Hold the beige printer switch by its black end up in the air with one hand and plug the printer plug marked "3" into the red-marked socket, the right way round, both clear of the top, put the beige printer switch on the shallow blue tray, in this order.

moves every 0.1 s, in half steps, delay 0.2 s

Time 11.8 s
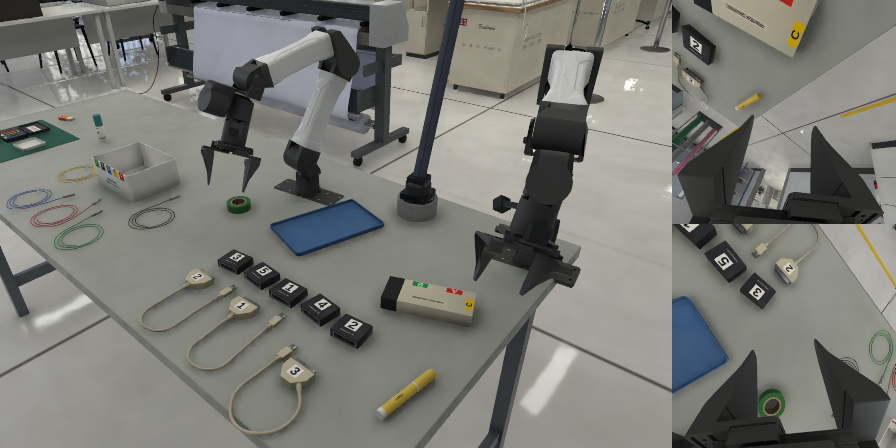C531 R433635503479590462408469476075 L559633415469591473595528486075

hold
R503500497498496501500 L497500500
R508500494500488503500 L492500496500502500500
R520500486499476508500 L484500493499504498500
R532500476497460513500 L474502488497508500500
R541498468494448518500 L466502484496510498500
R547500463494440521500 L463500481494510500500
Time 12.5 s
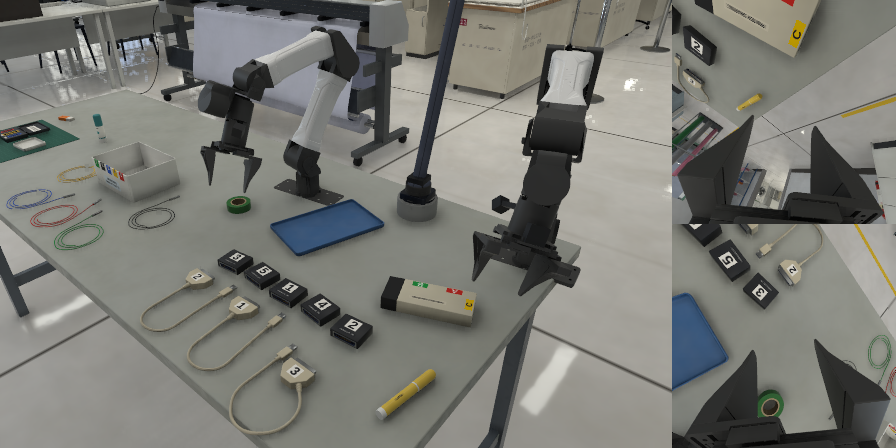C531 R435635502481589460412466468075 L557633415469592474595527484075

R550500460494436521500 L462500480494510500500
R552502462494436521500 L459502479494510500500
R552502462492436522500 L458502481494510500500
R550504463492438522500 L458500481494512500500
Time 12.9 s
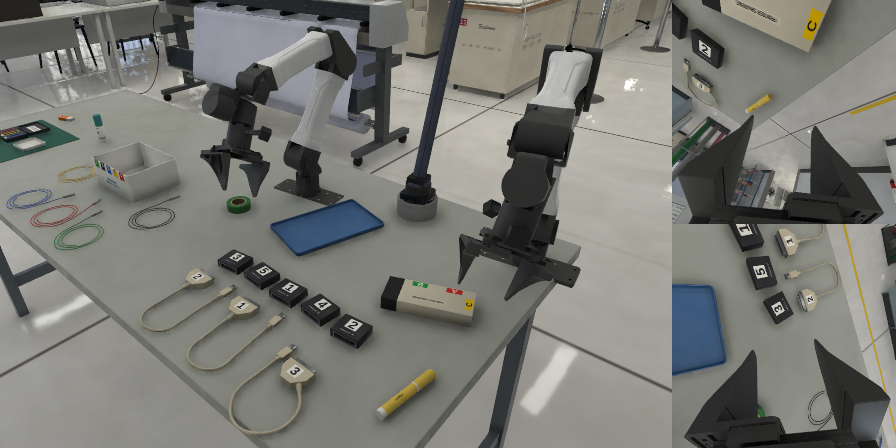C531 R442635496486586452431456442075 L552634412468591474594527478075

R550504463492436522500 L458500481494512500500
R553504463492436522500 L458502481493512498500
R552502462491436523500 L458502481493510498500
R550502460489436525500 L458502478493510498500
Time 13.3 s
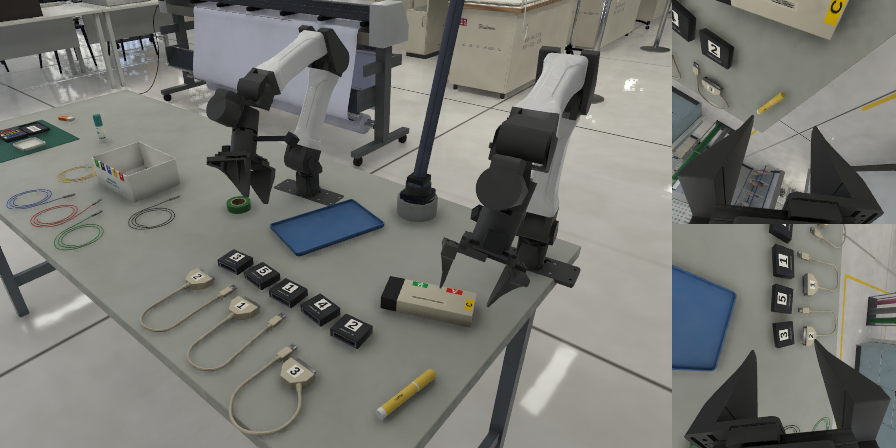C531 R452636490496583444466446423075 L544634409466591474592526470075

R550500460488438523500 L458500478494512500500
R552500462488438523500 L458500478494512500500
R553502463488438523500 L458502478492512499500
R553504463488436523500 L456504479492512499500
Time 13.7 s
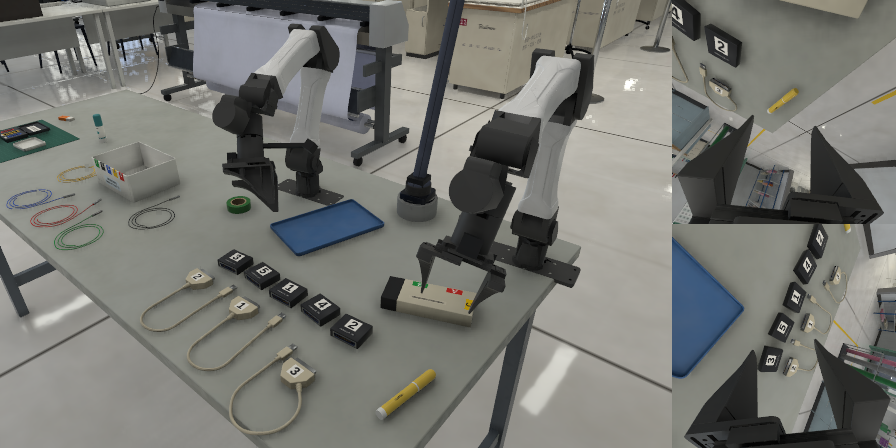C531 R461637483507580440507440420075 L536634406466590474590524463075

R554504465488436523500 L456504479492512499500
R554504465485436523500 L455504480492512499500
R554506465485438523500 L455504480492510499500
R555508467485438523500 L456502482494510500500
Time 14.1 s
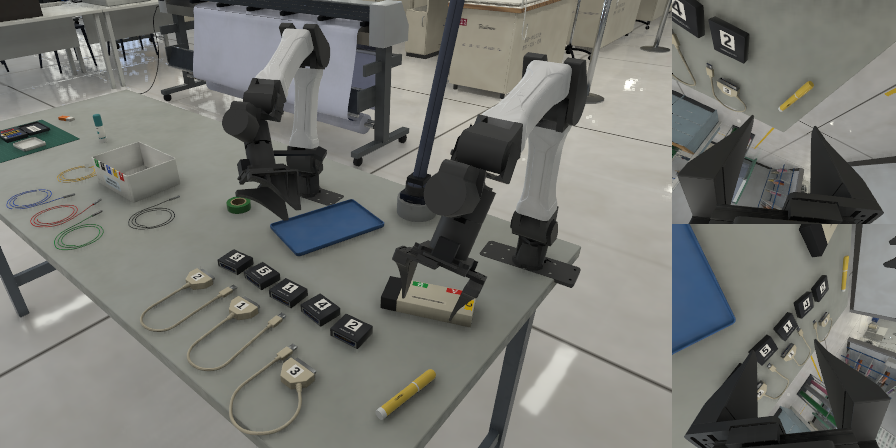C531 R471638477520578441546439435075 L529635403464589473587522456075

R554506465485438523500 L458502481494512500500
R556506464484436521500 L459502482492512499500
R556506464484436521500 L460504484492512499500
R557508465484438521500 L457504483492512499500
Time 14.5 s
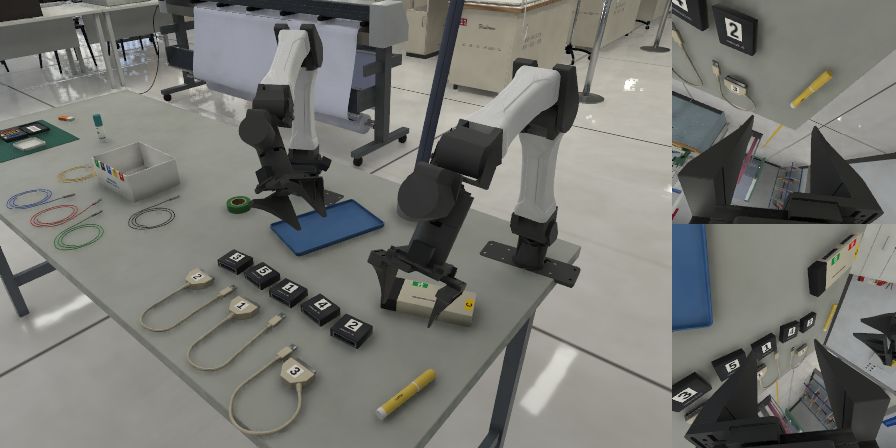C531 R481639471532577445575444465075 L521635399462588472584520449075

R555508467484438521500 L456504482492512499500
R555510469484438521500 L456504482492510499500
R556510471483438520500 L456504482493510501500
R556512474483438520500 L456506482493512501500
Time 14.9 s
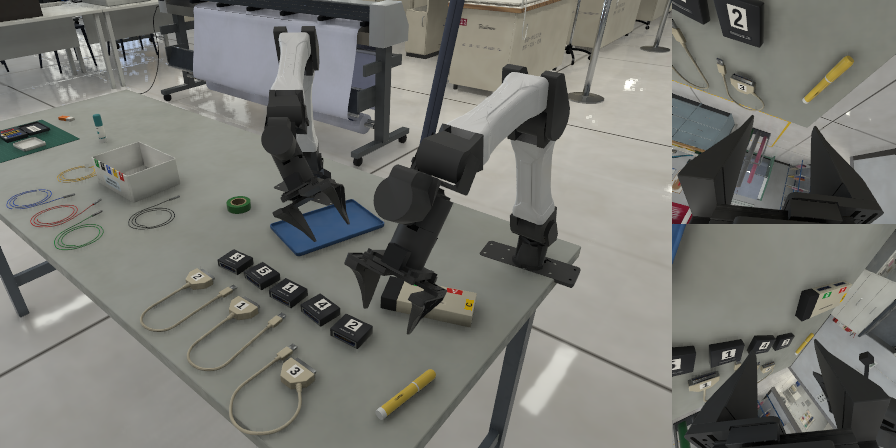C531 R491640465542577452589454503075 L513636397461587471580517442075

R556512474481438521500 L456504482492512499500
R555512472481438521500 L457504483490512501500
R556512471481438521500 L457504483490510501500
R556512471481438521500 L459506482492510499500
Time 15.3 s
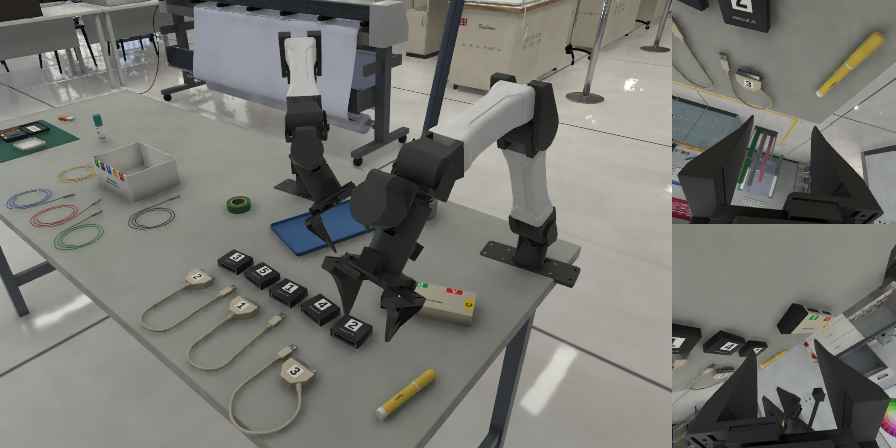C531 R502642460549578461585469543075 L505637394459586471576515436075

R555512472481440521500 L458504481491510502500
R553514473481442521500 L460504484493512501500
R546512477484446518500 L464504486493510501500
R539512481484454516500 L470504489493508501500
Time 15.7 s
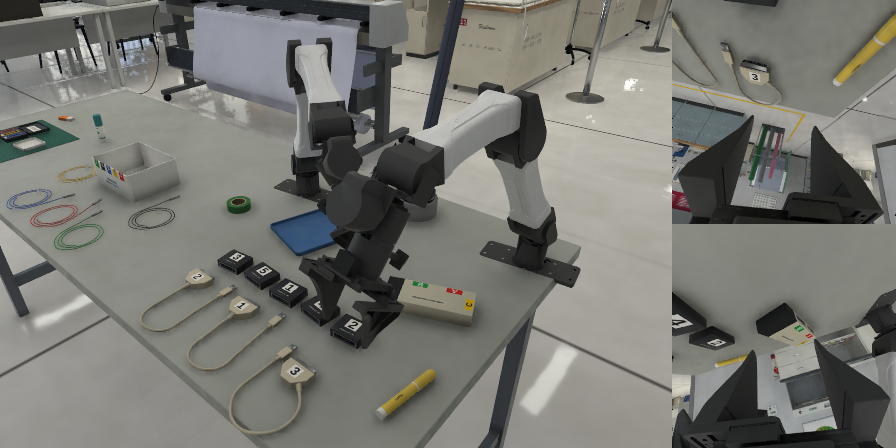C531 R512644454552580471563486576075 L498637391456584469571512431075

R530510486489466512500 L478504492494506500500
R518508490492478509500 L482504494
R509504495497488505500 L489502496497504500500
R503504497
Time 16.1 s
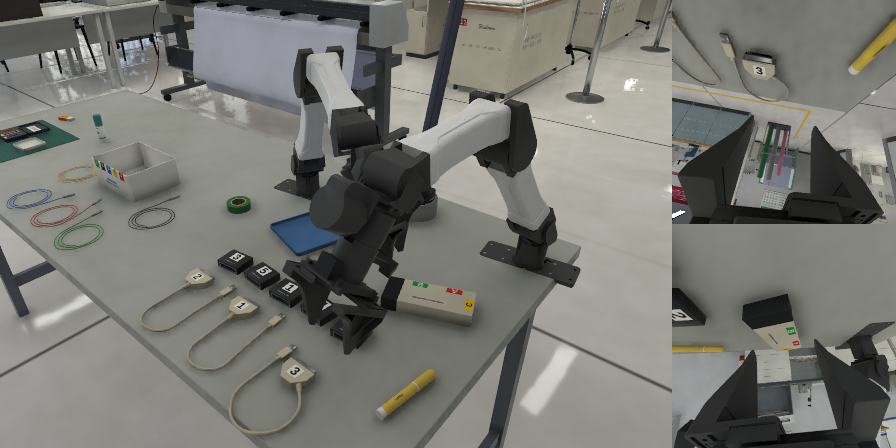C531 R520646450552583479538500592075 L492638389454583468568510427075

hold
hold
hold
R496512495501498502500
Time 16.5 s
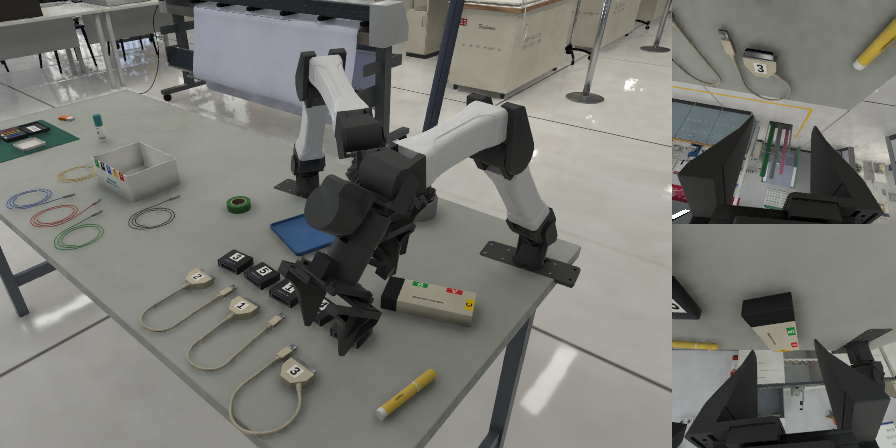C531 R521646450551584480534502594075 L491638389454583468567509426075

R495522491504496505500
R495532488508496506500
R493538485508496506500
R490538485509496505500
R491530486507496505500
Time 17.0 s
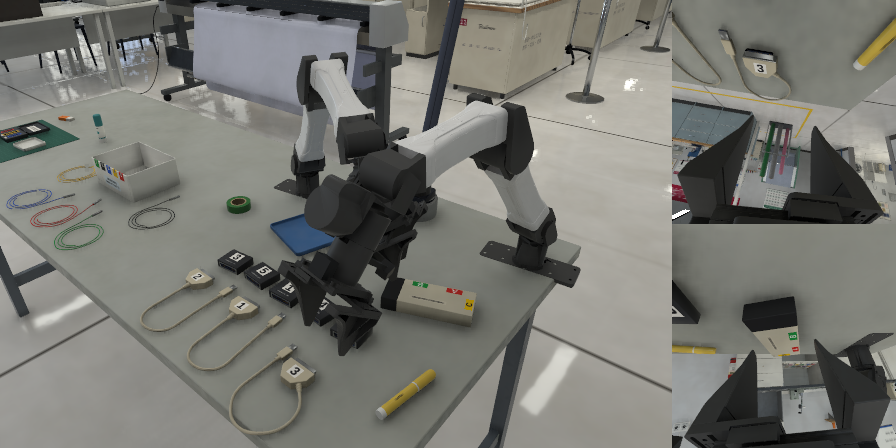C531 R521650448549585483532500595075 L491638389454583468567509426075

R495518491
hold
R499504498501500502500
hold
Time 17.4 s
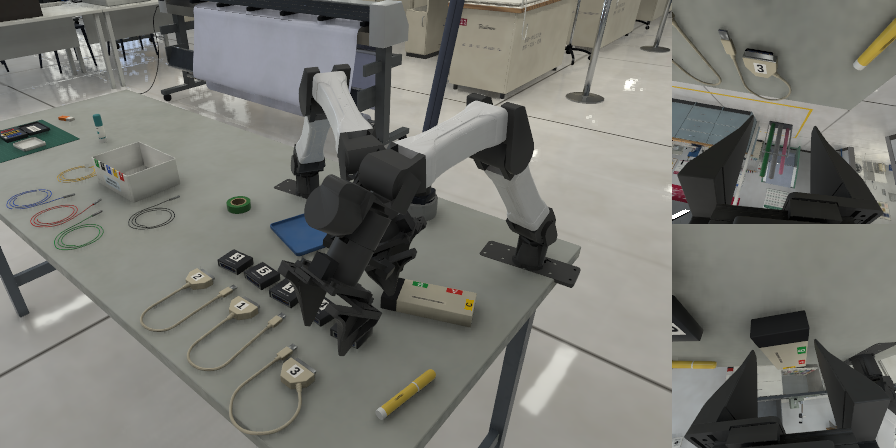C531 R520655446548587487531497595075 L491638389454583468567509426075

hold
R496506501
R496512501503500500500
R496522501
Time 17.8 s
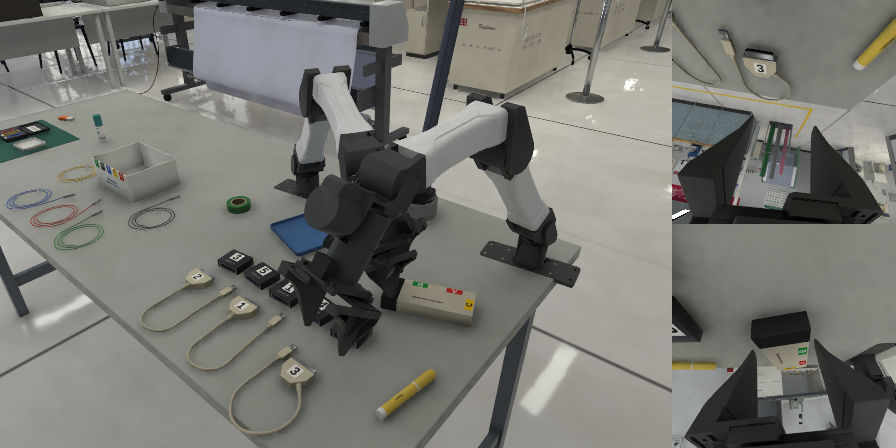C531 R520655446548587487531497595075 L491638389454583468567509426075

R497528500
R499530498
R500532500
R500528500
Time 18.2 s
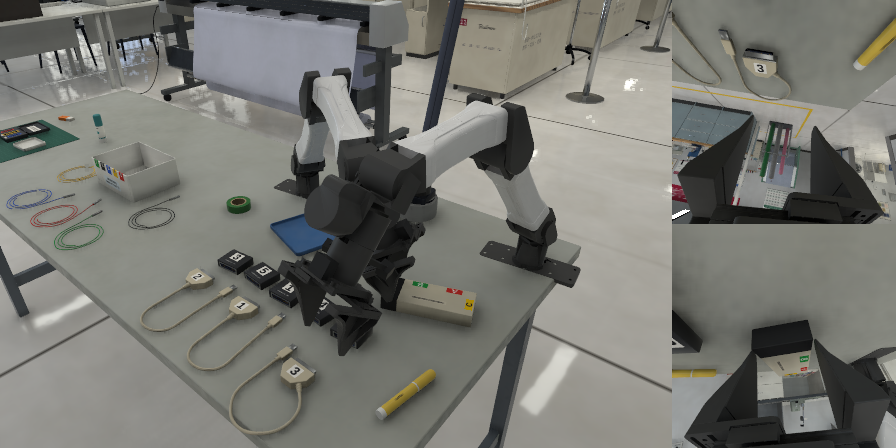C531 R519659446547587489531496595075 L491638389454583468567509426075

R500524500
R502516499
hold
hold
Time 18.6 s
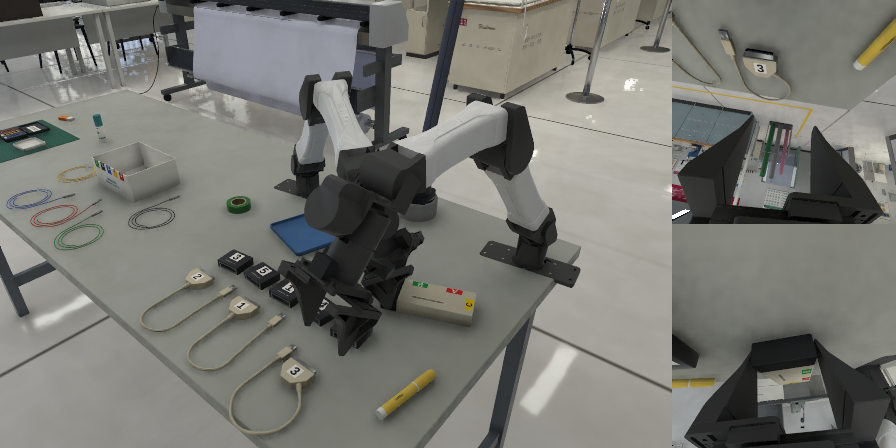C531 R519663446547587488531496595075 L491638389454583468567509426075

R500504497500500500460
R500504497500500500460
R500504500500498500460
R500504500500498500490
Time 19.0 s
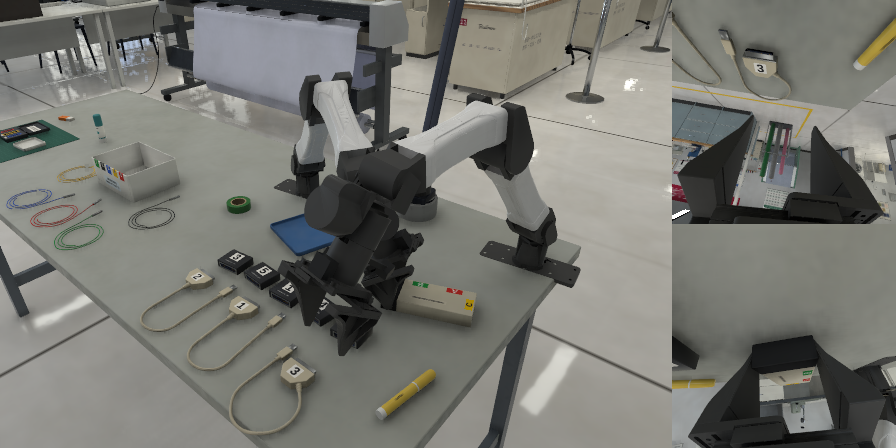C531 R519663446547587488531496595070 L491638389454583468567509426075

R500504500500500500490
R500504500500500500490
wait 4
R497498500500504497500 L502500499496506498500
R494488500500510494500 L504500499495516497500
R487466500500522487500 L504496499492530496500
R479440497496532480500 L503490500492540499500
R467416489491534474500 L503486500502534512500
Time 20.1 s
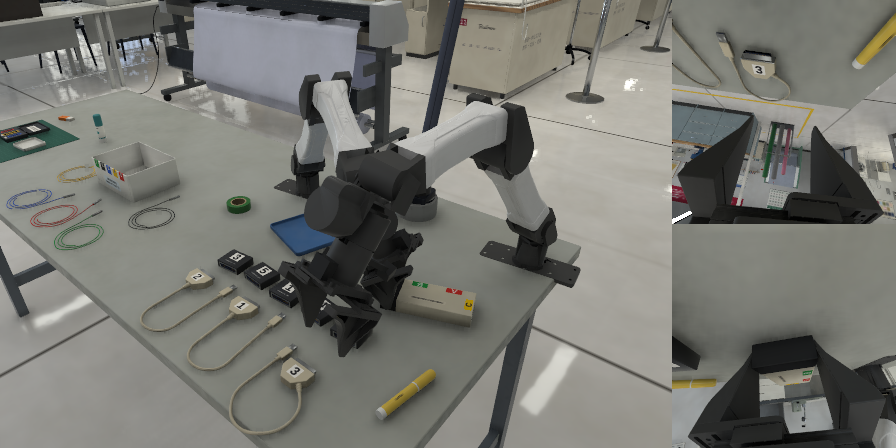C531 R519663446548587487533495594070 L491638388453583468564507424075

R455410483488528476500 L502488499515516524500
R446424485489520483500 L496490498527494529500
R444444487489512493500 L492492496537476529500
R444464489494508502500 L488490495543464526500
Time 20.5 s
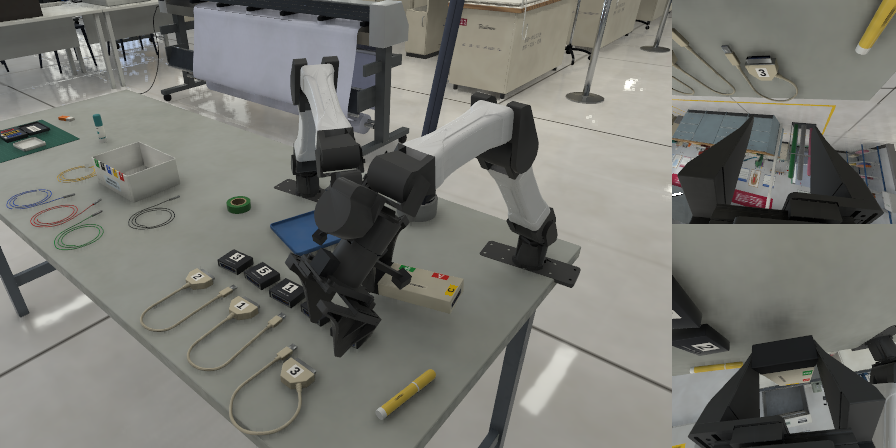C531 R511651446553581476551492586070 L492637388443580479548511413075

R441478492496510508500 L486494493543458524500
R432484494499520517500 L484498490542456519500
R426488496502530522500 L483502489538458515500
R425492498504542523500 L482506491529468507500
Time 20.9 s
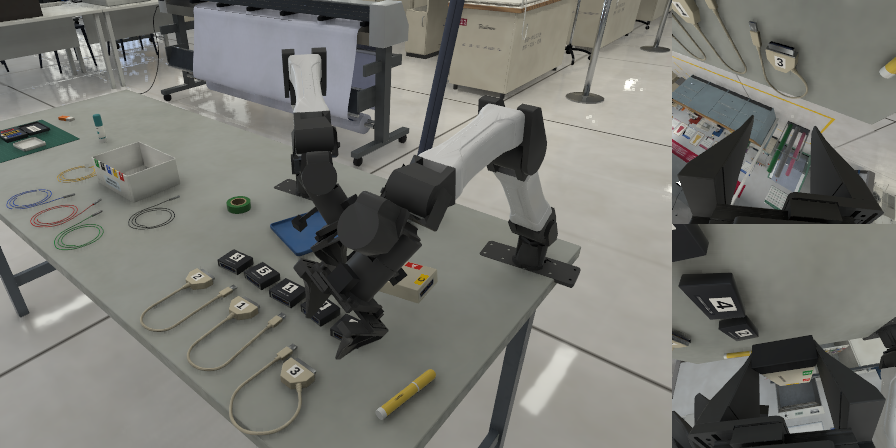C531 R498645445548582469560495580070 L490635387433573486561543434075

R428492501505552522500 L481508493515478503500
R435488500503558519500 L485512494503490497500
R442486496497562515500 L487516497495498491500
R450486493495562512500 L488518502488506486500
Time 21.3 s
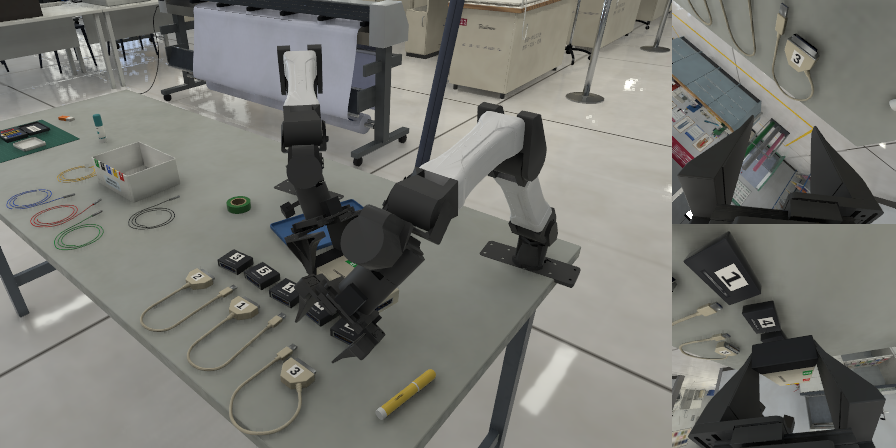C531 R485645446527589464577502564070 L487636386432572485569555453075

R454484489489564509500 L491518505483510483500
R459480485484562506500 L492520506479516481500
R461478481480562504500 L494520508475520479500
R461474475476562502500 L496520511474522478500
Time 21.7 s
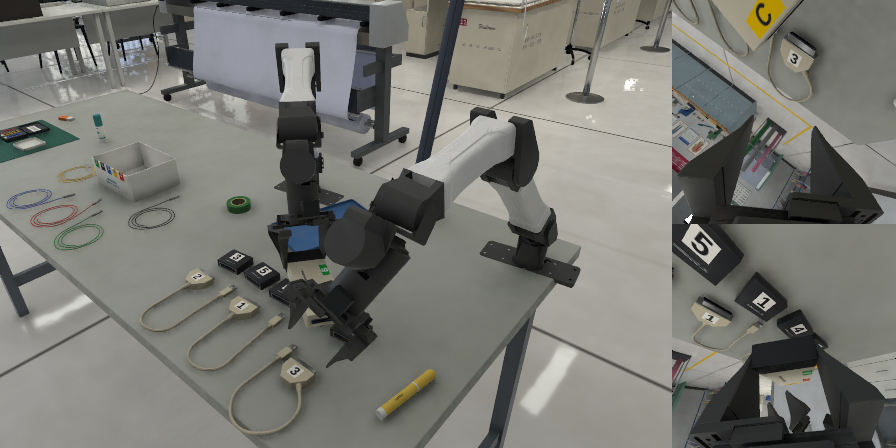C531 R475644447503591460595510529070 L485639386437576482572547449075

R460470471473564502500 L497520513472526476500
R456464464469562500500 L497518515470528473500
R454460458466558497500 L498518520468528472500
R441450442465548496500 L496520529470522470500
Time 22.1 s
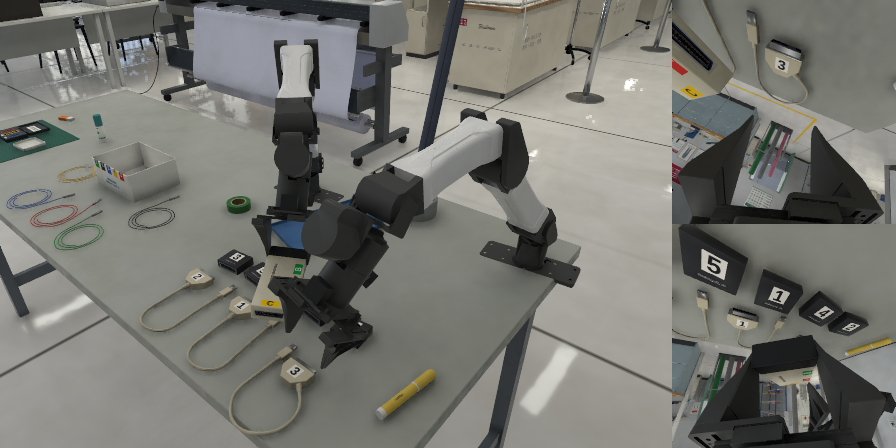C531 R468641445483587454598513489070 L483642388445580477569528433075

R432442432469532494500 L494524539474512472500
R435450432477506498500 L491526542485498482500
R450466443490486501500 L490520535495484494500
R465478461495478504500 L489512525500482503500
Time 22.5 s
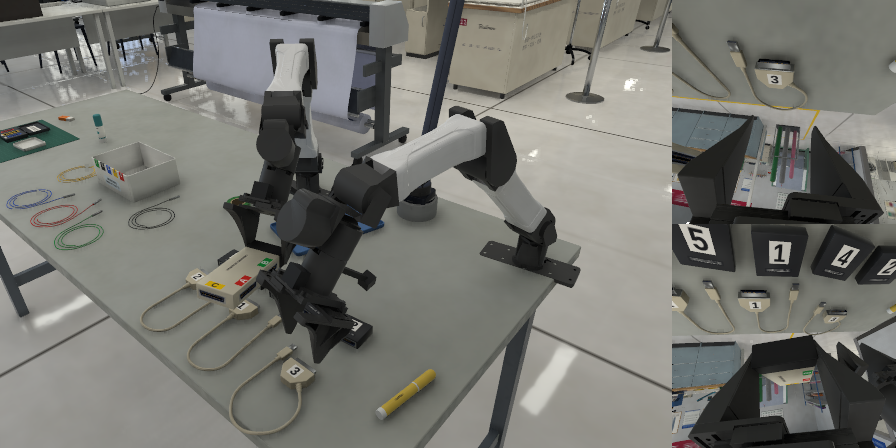C531 R458635438471580448591506458070 L482645393456584468561502421075

R478484471497482503500 L495504512501484504500
L498500504
R496490483494496502500 L500498500500496503500
R497490487
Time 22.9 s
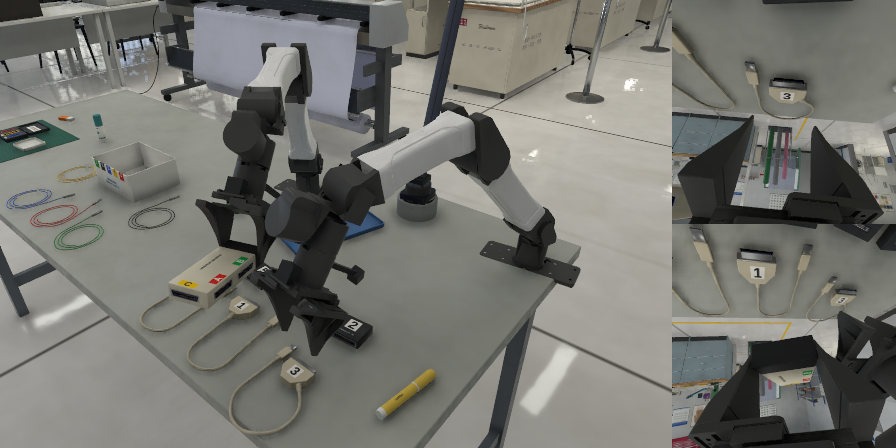C531 R451631432476580445594505468070 L481649398461584463568500427075

L497496500
L496498498498498501494
L496504495501496502500
L495514491503496500500
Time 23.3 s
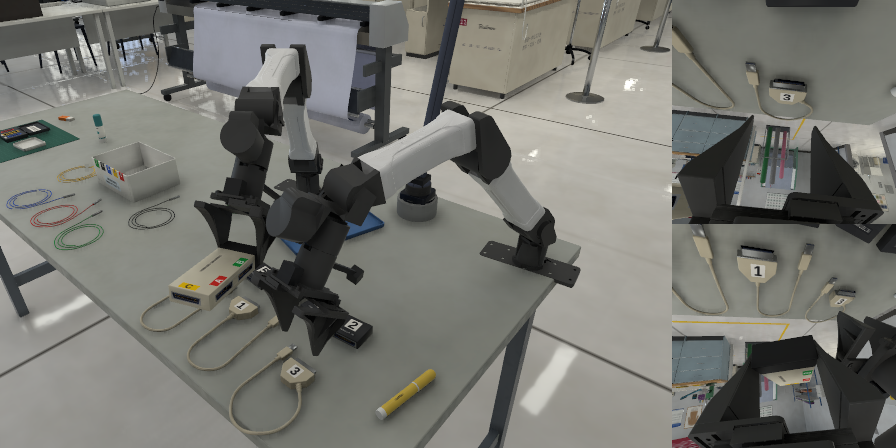C531 R451631432477580444595506468070 L481649399461584463569500427075

L492528491504494499500
L491538489507492496500
L491542489509492498500
L491542489509492498500
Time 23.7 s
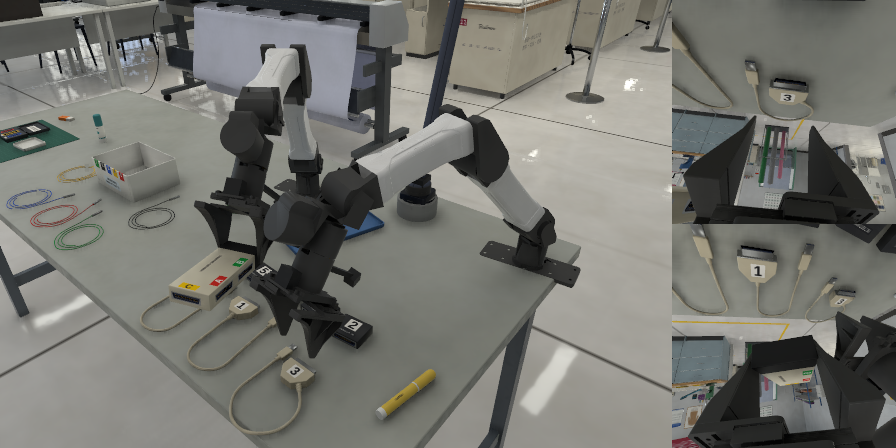C531 R451631432477580445595506468070 L480652397462585463571501429069

L494536492507492496500
L494528492506494498500
hold
L499510498
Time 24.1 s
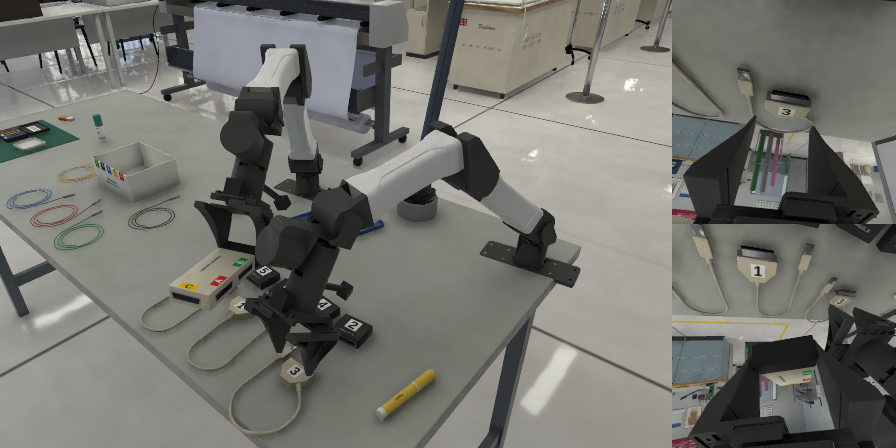C531 R451631432477580445595506468070 L478658395465587465573503432069

hold
hold
L500510500503498500500
L500520500
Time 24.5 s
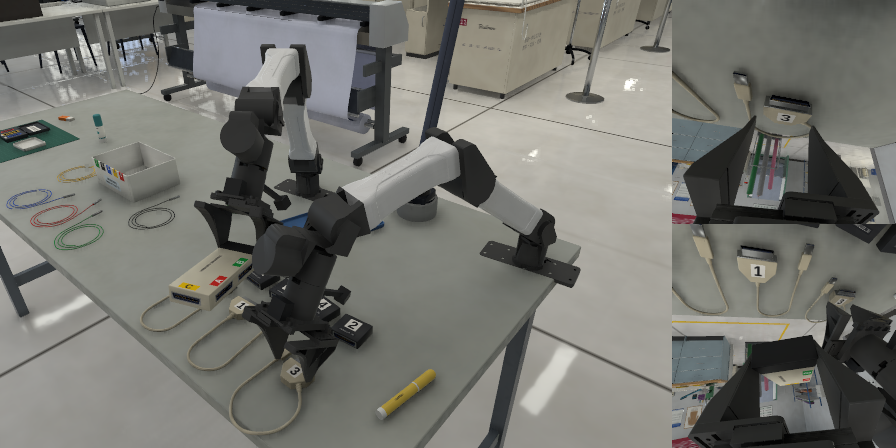C531 R451631432477580445595506468070 L478660395466588466574503433069

L500526500503498497500
L502526499
L502518499
L500510500501498502460
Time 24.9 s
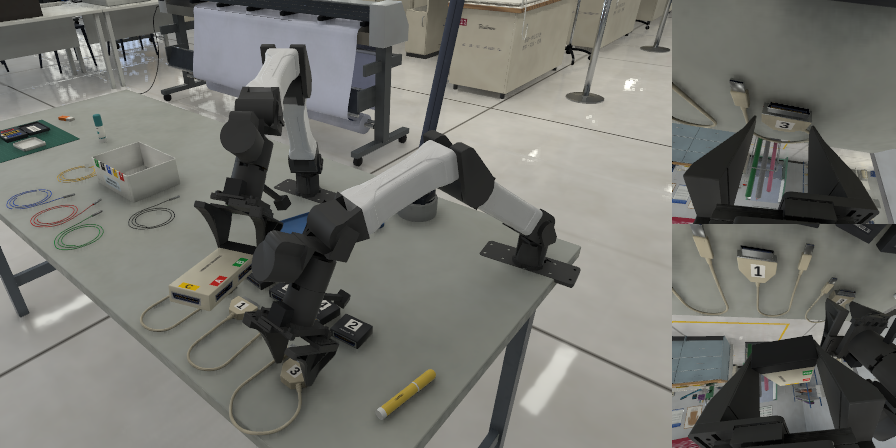C531 R451631432477580445595506468070 L478663395467588467575503434069

L499506498501498502460
L499504498501500502460
L498502501501500502490
L498502501500500500490
